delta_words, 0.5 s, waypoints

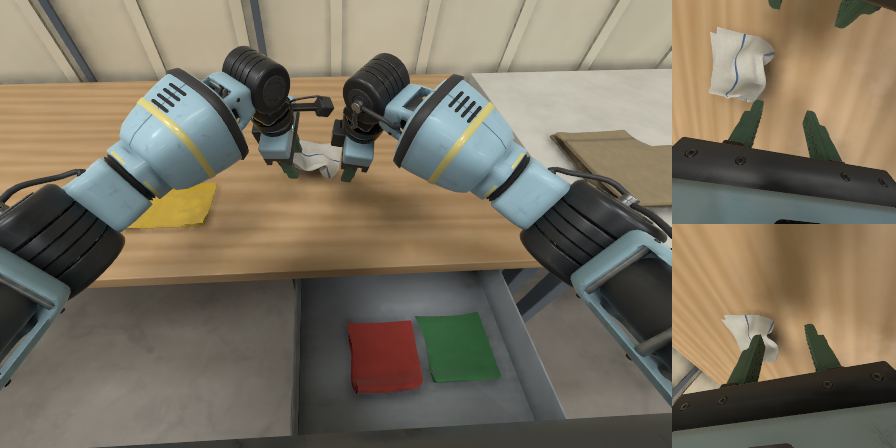R 24 399 486, -15 92 36, -8 35 -93, 50. L -84 398 495, 13 94 33, -8 34 -94, 50. Base. Head -3 50. Camera 1324, 0 77 64, 100 0 0

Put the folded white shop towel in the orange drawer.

R right 1 L tipaway 0 B567527500 E500503
